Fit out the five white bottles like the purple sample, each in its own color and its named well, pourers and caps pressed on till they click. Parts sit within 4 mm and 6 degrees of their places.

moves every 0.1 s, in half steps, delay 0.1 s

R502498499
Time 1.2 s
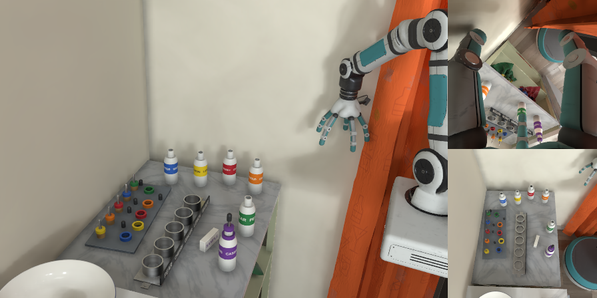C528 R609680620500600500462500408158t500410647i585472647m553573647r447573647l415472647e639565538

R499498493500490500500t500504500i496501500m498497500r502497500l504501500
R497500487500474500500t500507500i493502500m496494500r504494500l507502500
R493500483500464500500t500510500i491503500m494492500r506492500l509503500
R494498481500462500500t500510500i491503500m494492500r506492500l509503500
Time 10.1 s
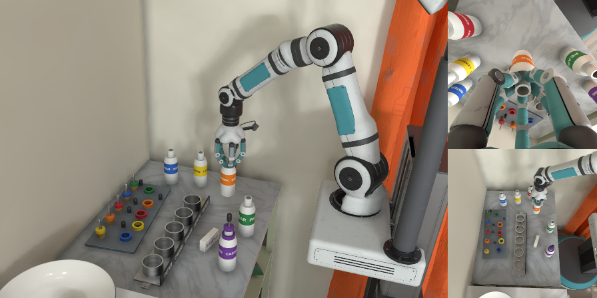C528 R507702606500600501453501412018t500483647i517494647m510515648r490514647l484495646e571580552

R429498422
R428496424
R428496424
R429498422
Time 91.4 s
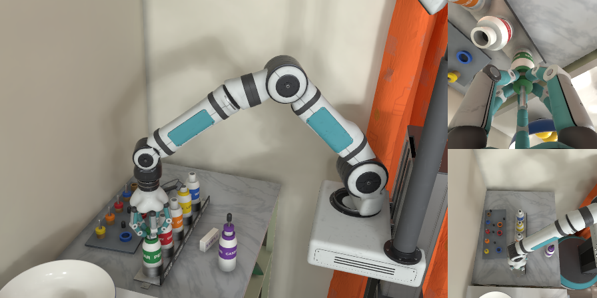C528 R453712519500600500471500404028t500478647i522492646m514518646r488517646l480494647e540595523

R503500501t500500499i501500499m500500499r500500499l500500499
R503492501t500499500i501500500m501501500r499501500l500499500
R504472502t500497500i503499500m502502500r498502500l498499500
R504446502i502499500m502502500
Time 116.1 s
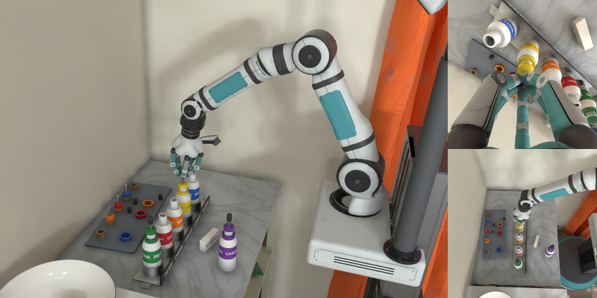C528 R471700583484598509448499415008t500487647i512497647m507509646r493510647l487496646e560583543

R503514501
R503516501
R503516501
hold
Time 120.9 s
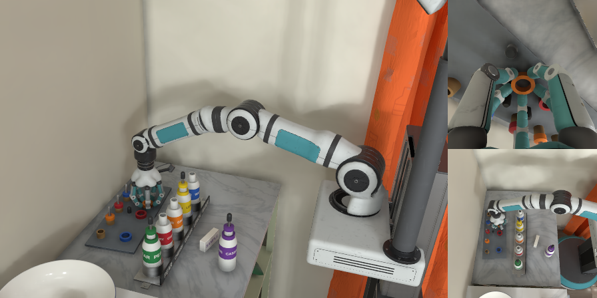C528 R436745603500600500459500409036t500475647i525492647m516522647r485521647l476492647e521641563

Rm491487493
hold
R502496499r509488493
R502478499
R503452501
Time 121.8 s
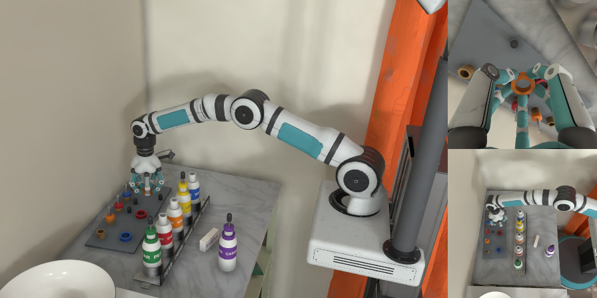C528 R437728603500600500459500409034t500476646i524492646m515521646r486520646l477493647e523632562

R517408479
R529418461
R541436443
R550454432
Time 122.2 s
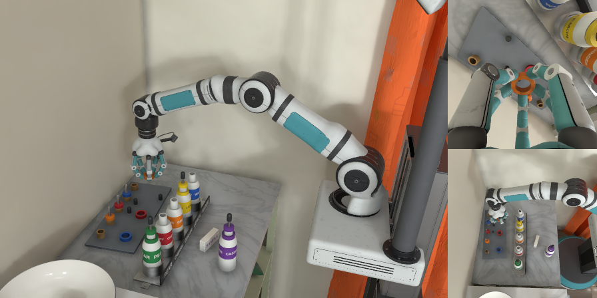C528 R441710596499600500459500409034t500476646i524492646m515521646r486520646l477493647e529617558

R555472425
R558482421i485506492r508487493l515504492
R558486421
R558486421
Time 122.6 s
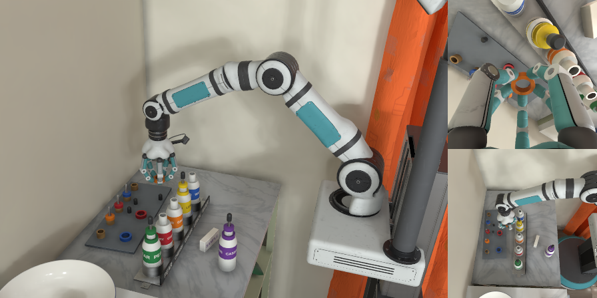C528 R452704580499600501459500409034t500476646i524492646m515521646r485520646l477493646e539600549

R554494424
R550502432
R536514453
R520522476
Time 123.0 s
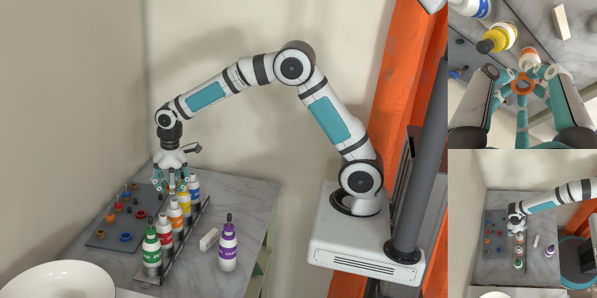C528 R463704564500600501459500409034t500476646i524492646m515521646r485520646l477493646e548590541

R507516493
R504504499
hold
hold
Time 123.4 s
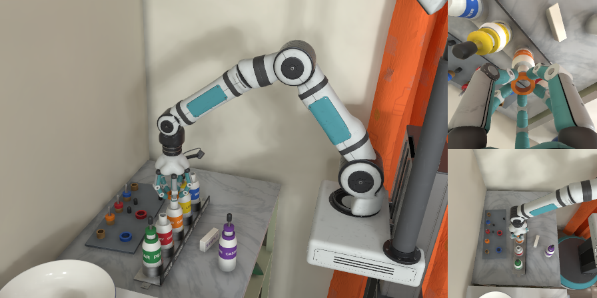C528 R465707562500600500459500409034t500476646i524492646m515521646r485520646l477493646e548589540

hold
R504504502
R507508503
R507508503
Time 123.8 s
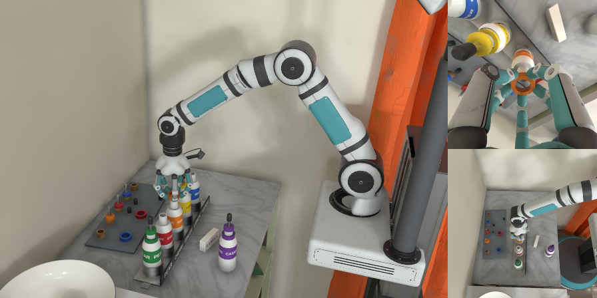C528 R465708562500600500459500409034t500476646i524492646m515521646r485520646l477493646e548590540

R504508502
R501508502
R501510502
R503510501m493487493
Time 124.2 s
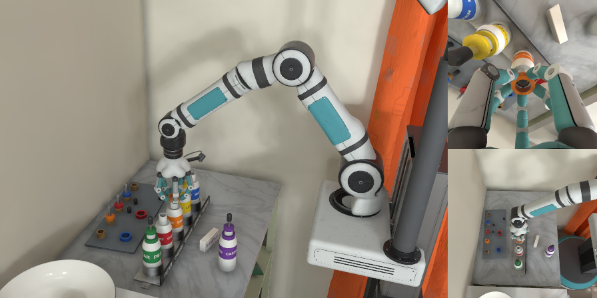C528 R465710562500600500459500409034t500476646i524492646m515521646r485520646l477493646e547590540

R503510501
R503508501
R503508501
R503508501
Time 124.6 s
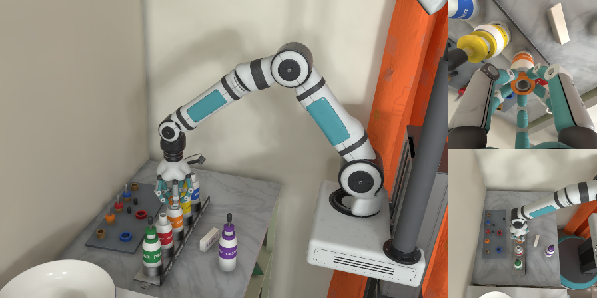C528 R465712562500600500459500409034t500476646i524492646m515521646r485520646l477493646e546591540

R501510502
R501510502
R503508501
R503508501
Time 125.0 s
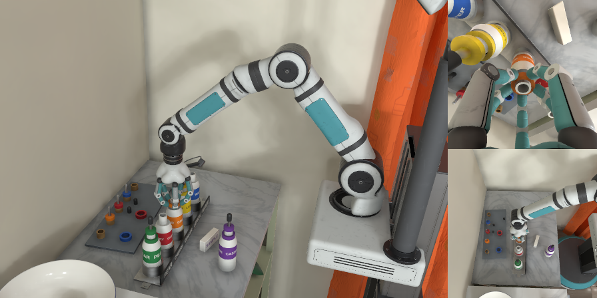C528 R465715562500600500459500409034t500476646i524492646m515521646r485520646l477493646e545592541

R504510502
R504508502
hold
hold
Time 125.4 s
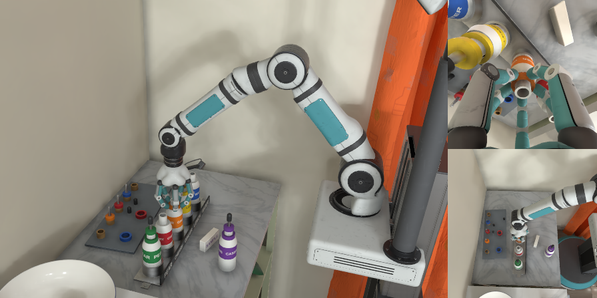C528 R466717562500600500459500409034t500476646i524492646m515521646r485520646l477493646e544593541

R501498502t500508497i489504495m494490495r507491495l511504495
R501496502t500503499i496501499m498496499r502497499l504501499
Rt500499500i501500500m500501500r499500500l499500500
R503496501r499500500
R503496501t500499499m500501499r500500499
R503492501i501500499m501500499r500501499l500500499
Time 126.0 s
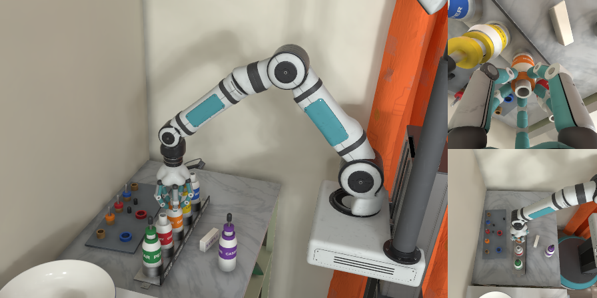C528 R465717562500600500459500409037t500474647i526491647m516523647r484521647l475492647e544593541

R503474501t500497500i503499500m502502500r498502500l498499500
R498454501t500493500i507498500m505506500r496506500l492497500
R480442506499502503500
R457444512501502504500i504499500m502503500l495498500
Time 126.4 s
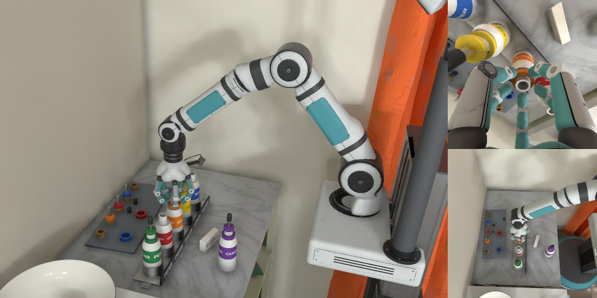C528 R465711562500600500459500409043t500471646i528490646m518525646r483523646l473491647e547591540

R435476515501504504500
R419510520500506507500
R413530521501508509500
R413534521501508509500
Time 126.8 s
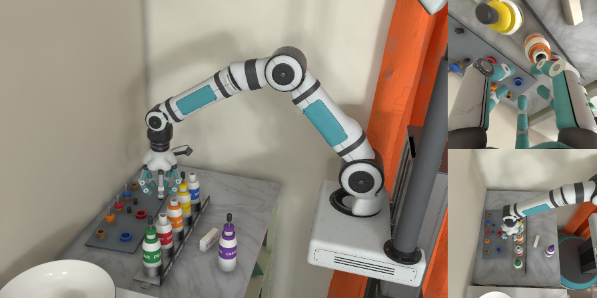C528 R451706565496600500457499410051t500467646i532489647m520528646r480527646l468489647e541596542

R414536520502506511500
R414538520502506511500
R414538520502506511500
R414538520502508511500
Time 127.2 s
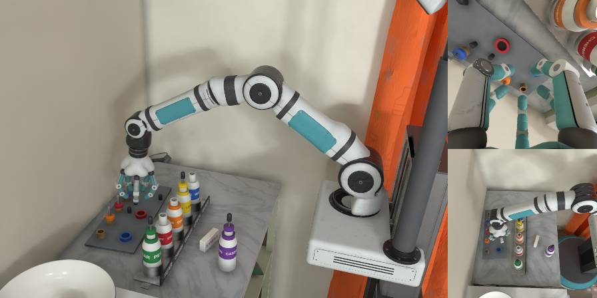C528 R431714569490600502452497412051t500467646i532489647m520528646r480527646l468489647e528611545

R418536518502506511500
R425536518501506509500
R446532513
R471528508
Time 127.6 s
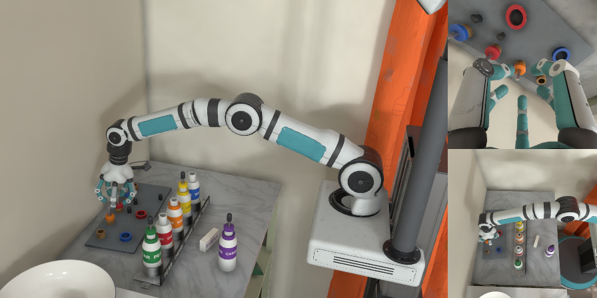C528 R413723574485599504448495415051t500467646i532489647m520528646r480527646l468489647e518633547

R489514502
hold
hold
hold
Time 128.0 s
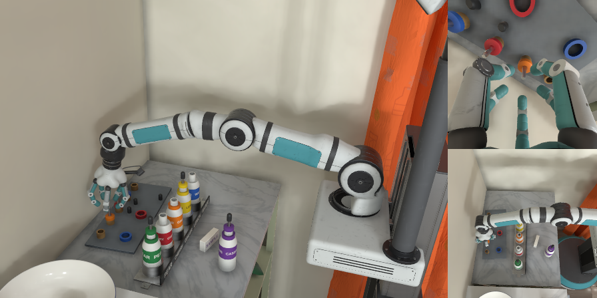C528 R409727574484599504447495415051t500467646i532489647m520528646r480527646l468489647e515642548

R501522502i499501500r501499500l502501500
R501546502t500504500i495502500m498497500r503496500l505502500
R503556501
R503550501i495501500m498497500r503496500l505502500
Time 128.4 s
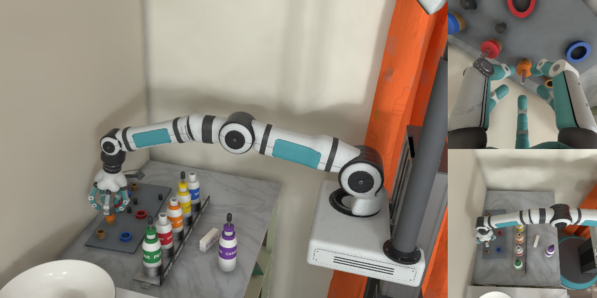C528 R408732574484599504447495415050t500467646i531490647m520527646r481526646l470490647e515645548

R504538502t500504501i495501500m498497501r503496500l505502500
R504522502i495501500m498497501r503496500l505502500
R503508501t500504500i495502500m497496500r503496500l505501500
Rt500506500i495502500m497495500r503496500l505501500
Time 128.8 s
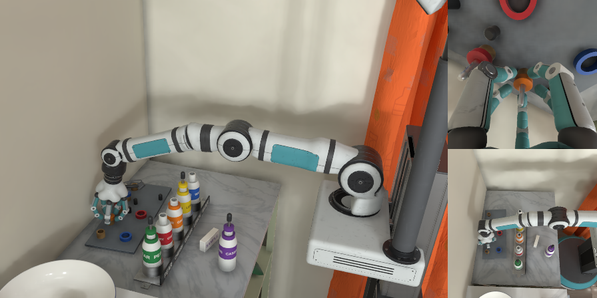C528 R408741575484599504447495415039t500473647i525492647m517524647r484521647l475492647e514651548

Ri495502500m497495500r503496500l505501500
Rt500505500i500500499m497496500r503496500l505502500
Rt500500499m496495500r503496500l501500500
Rt500500499i500500499m498497499r500500499
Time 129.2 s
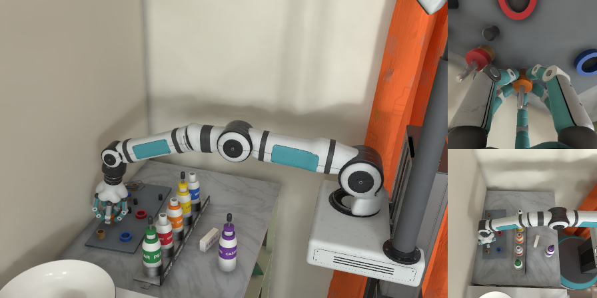C528 R408741574484599504447495415029t500477647i523493648m514519647r487518647l479493648e514651548

Rt500507497i489504496m495493496r505493496l510503495
Rt500514494i482506492m491488491r509487491l518506490
R504494502t500518492i477507488m487483488r513482488l523508486
R504474502t500516492
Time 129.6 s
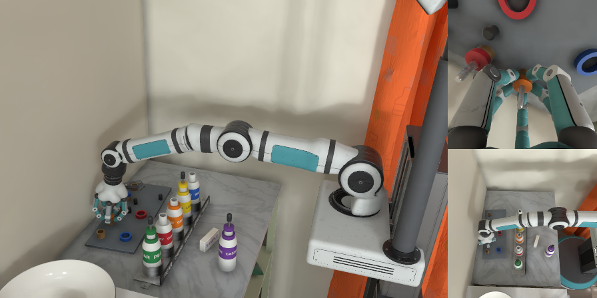C528 R408741574484599504447495415026t500478647i522493646m513517647r488517646l480493647e514651548

R506450501m488483488
R521428495
R540418492
R560424488
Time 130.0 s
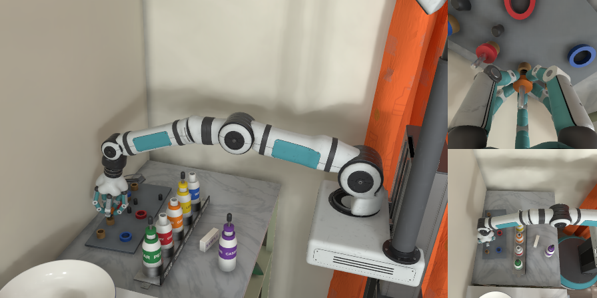C528 R410732574484599504447495415025t500479647i521494646m513517646r488516646l481494647e515641548

R573440486499500498500
R584450484499500496500
R590454482
R593456480498500497500
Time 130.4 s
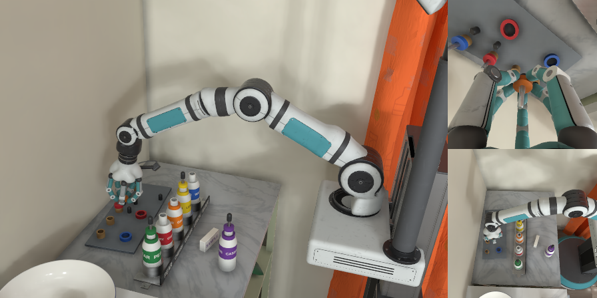C528 R424718571484599504447495415025t500479647i521494646m513517646r488516646l481494647e525615545

R593456480498500497500
R593456480499500496500
R591456481499500496500
R590458482499500496500i478504488m488482488l522506487
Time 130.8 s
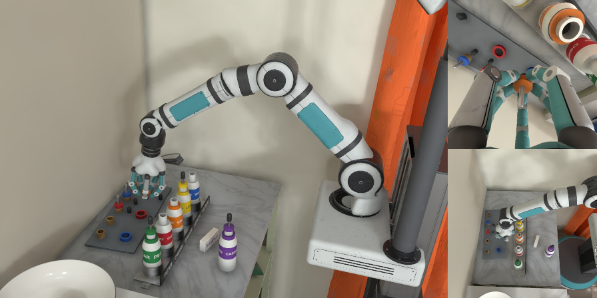C528 R445709566486599504447495415025t500479647i521494646m513517646r488516646l481494647e540597542

R586462484499500496500
R569474487
R548488491
R524498496
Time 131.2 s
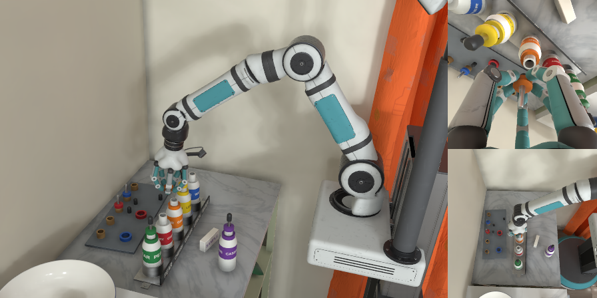C528 R462701562487599504447496415025t500479647i521493646m513517646r489516646l481494647e554585538

R509500499499500498500
hold
hold
R502508503
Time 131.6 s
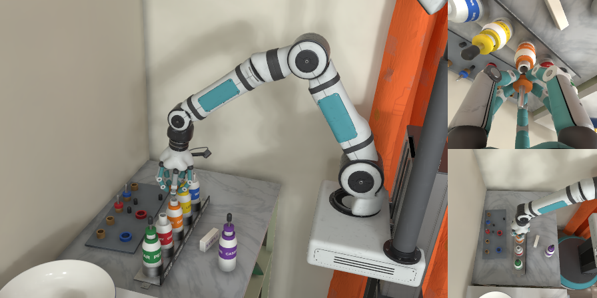C528 R465701561488599503447496415025t500479647i521493646m513517646r489516646l481494647e556584538

R503518505501500502500
R504520502
R503516501
R503514501
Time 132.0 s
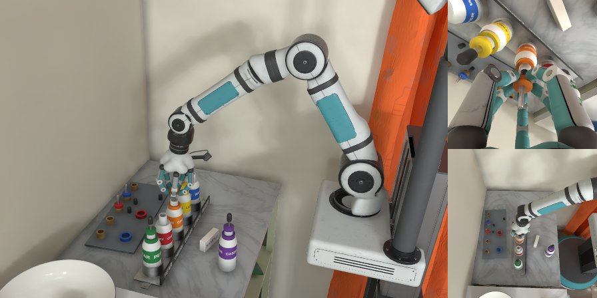C528 R465705562487599504447497415025t500479647i521493646m513517646r489516646l481494647e555585538

R503512501
R504514502
R504516502
R501520502
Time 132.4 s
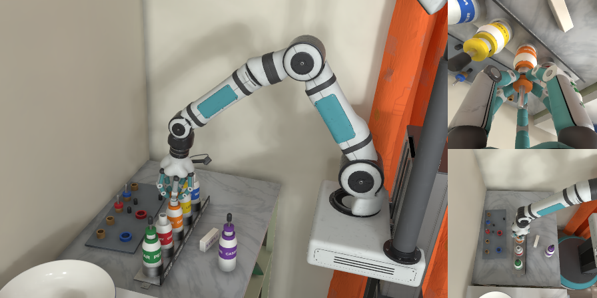C528 R465708562487599504447497415025t500479647i521493646m513517646r489516646l481494647e553586539

R501522502
R503518501
R504522499
hold
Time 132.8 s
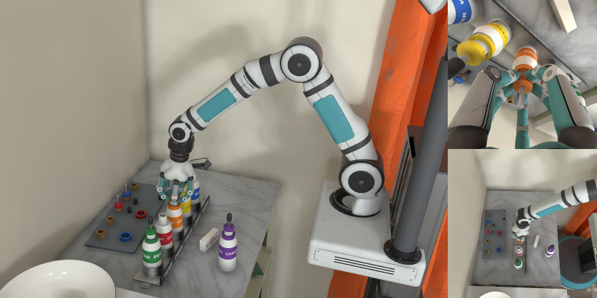C528 R465711562487599504447496415025t500479647i521493646m513517646r489516646l481494646e552587539

Ri478507488m487483488r512483488l521507487
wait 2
R503514501t500508497i489503495m494491495r506491495l511503495
R503508501t500499500i499500500m500499500r500499500l501500500
R503506501i500499500m501500500r500501500l499500500
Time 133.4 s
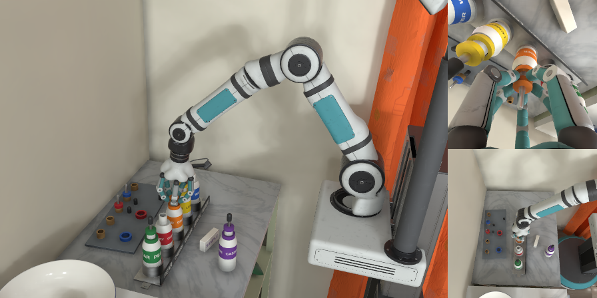C528 R465711562487599504447496415026t500479647i522494646m513517646r488517646l481494647e551587539

R504502502i500499500
R504500502t500500499i500500499m500501500r500501500
R503492501t500499500i501500500r499500500l499500500
R503472501t500496500i504499500m502503500r498503500l496498500
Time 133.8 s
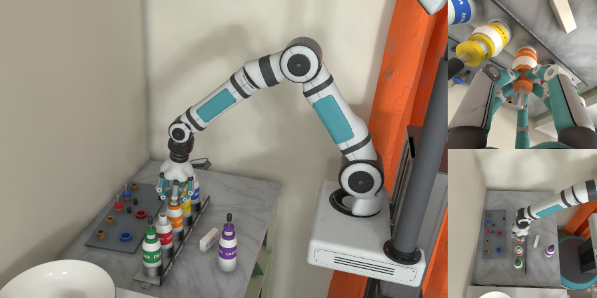C528 R465711562488599504447497415029t500477647i523493646m514519647r487518646l479494647e552587539

R502448503t500496499m502503499r498503499l496498499
R498424508501498502500t500497500i502499500
R489418515500494500500t500499500i500499500m501501500r498502500l498499500
R471450532502482499500i499500500
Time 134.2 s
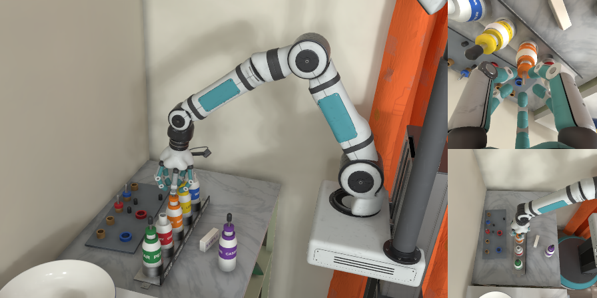C528 R464699563487599504448497414036t500473646i527492647m516521646r486521646l476492646e556584538

R456492550503470498500i499500500
R451522556502464496500
R451532556503464498500
R452536557506464498500
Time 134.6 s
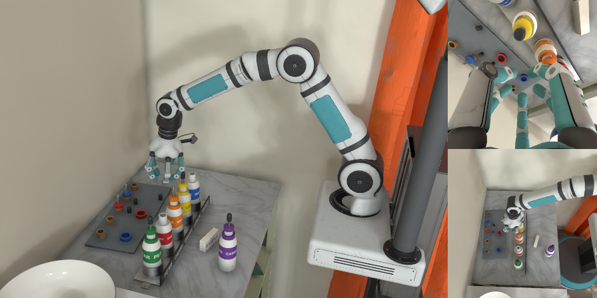C528 R455698573489599503469499405037t500473646i526492647m516522646r484521646l475492646e550588542

R453538555506464498500
R453540555503466498500
R451540556504466499500
R451538556504464499500
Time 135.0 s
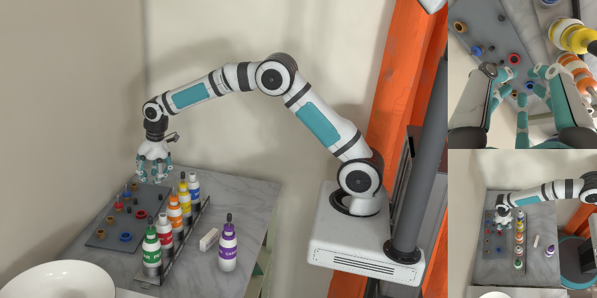C528 R443707585490599503495502400037t500473646i526492647m516522646r484522646l475492646e538601549

R451538556504464499500
R453542555504466499500
R453548555506466498500
R456558550504472499500
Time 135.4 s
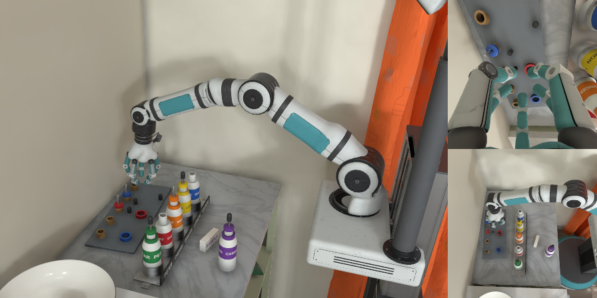C528 R432716597491600503523505403037t500473646i526492647m516522646r484522646l475492646e528618556

R462566541503482501500
R477560526501492502500
R491544511501498502500
R501520504
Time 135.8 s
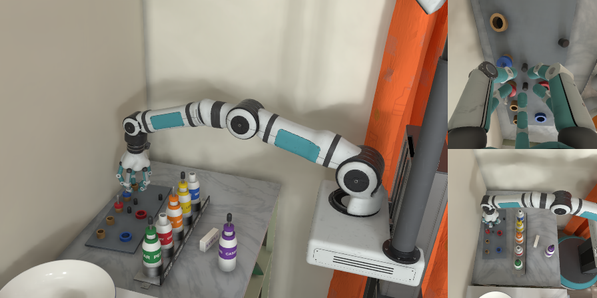C528 R425730605492600503534506406037t500473646i526492647m516522646r484522646l475492646e521640562

R503504501
hold
hold
hold
R503518498t500501500i498500500m499499500l501501500
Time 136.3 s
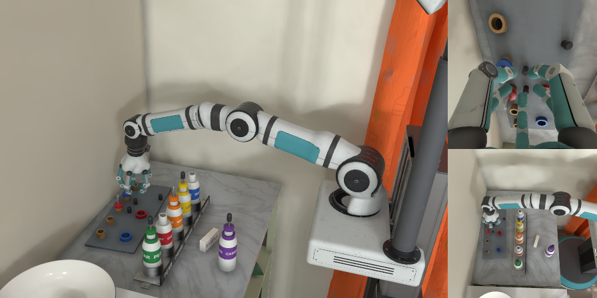C528 R425731605491600504534507406037t500473646i526492647m516522646r484522646l475492646e520642562

R503540498t500505500i495501500m497497500r502497500l504502500
R503548498
R504544499t500505500i495502500m497496500l505501500
R504532499t500505500i495502500m498496500r502497500l505501500
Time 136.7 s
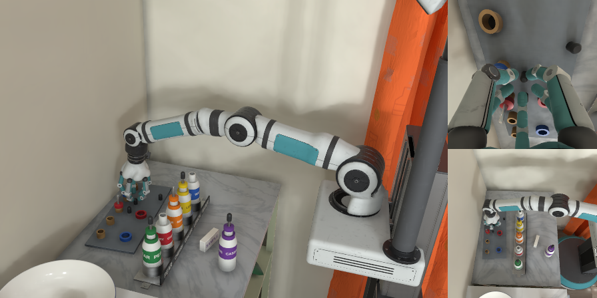C528 R425740605491600504534507406031t500477646i522493647m514519646r486519646l478493647e520646562

R503522501t500505500i495502500m498496500r502497501l505501500
Rt500505500i495502500m497496500r502497501l505502500
Rt500505500i495502500m497496500r503496500l505502500
Rt500505500i495502500m497496500r503495500l505502500
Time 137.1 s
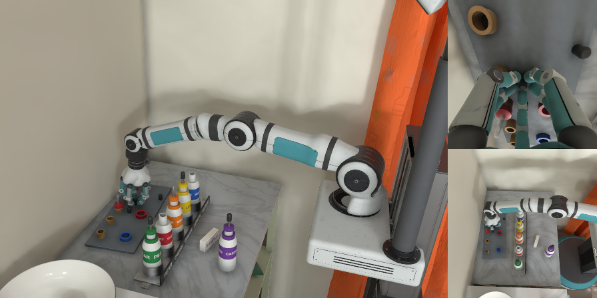C528 R425744605491600504534507406021t500483647i516495647m511515647r488517647l483495647e519650562

Rt500505500i494502500m497496500r503495500l505502500
Rt500505500i494502500m497496500r503495500l506502500
Ri499500500m500499500r504495500l501500500
Rt500503498i494502497m497496497r503496497l505501497
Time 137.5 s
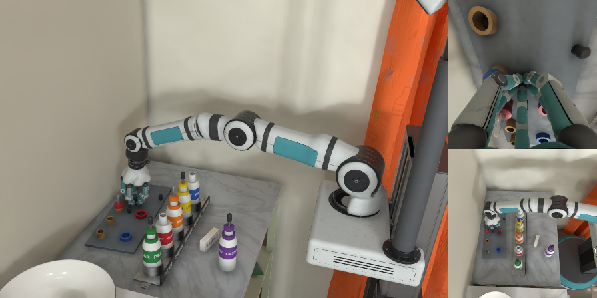C528 R425744605491600504534507406012t500488647i512496648m509512648r491512648l487496648e519650562

Rt500507495i488503492m493491493r507491493l511503492
R504500499t500511493i483505489m490487490r510487489l516505489
Rm490487490l516505490
Ri484506490m491487491
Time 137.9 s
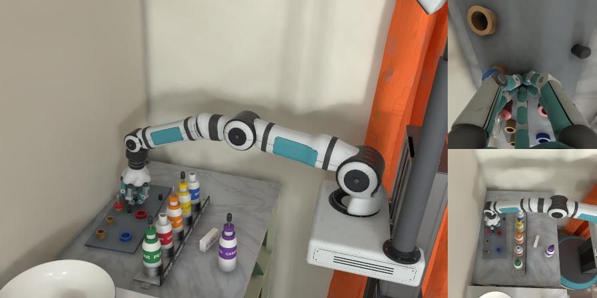C528 R425744605491600504534507406009t500489646i511496647m508511646r492511647l488497646e519650562

R502494499l515504491
R502472499
R505446497m490488491
R517422486
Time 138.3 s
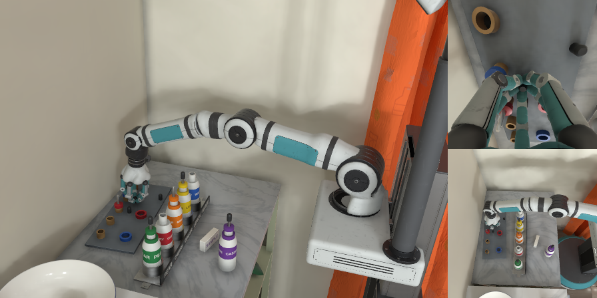C528 R425740604491600504534507406009t500489646i511496647m508511646r491511646l488497646e519648562

R533410470499500498500
R546412454
R557424441
R562432435498500497500i485507489r510489491l515503491
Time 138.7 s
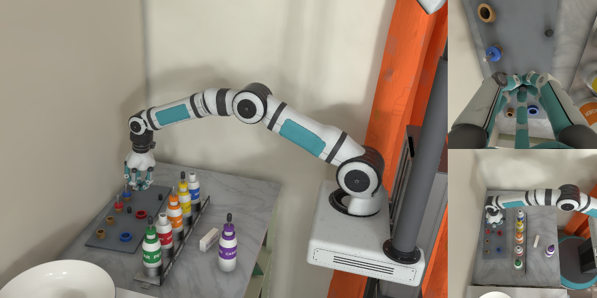C528 R432723597491600504534507406009t500489646i511496647m508511646r491511646l488497646e524626559

R564436434
R564438434499500496500
R564438434
R565438436498500497500
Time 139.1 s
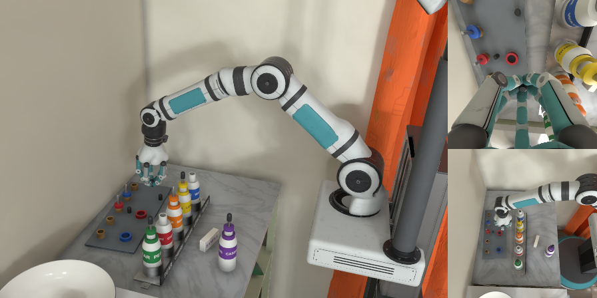C528 R446709582493600504534506406009t500489646i511496646m508511646r491511646l488497646e536604550

R565438436497500495500
R563440437
R559446437498498497500
R546464454
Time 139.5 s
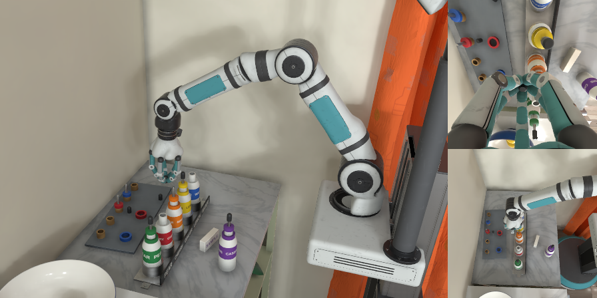C528 R460696568494600503534504406009t500489646i511496646m508511646r491511646l488497646e549589542

R530482470i485507490l515502492
R515494487
hold
hold
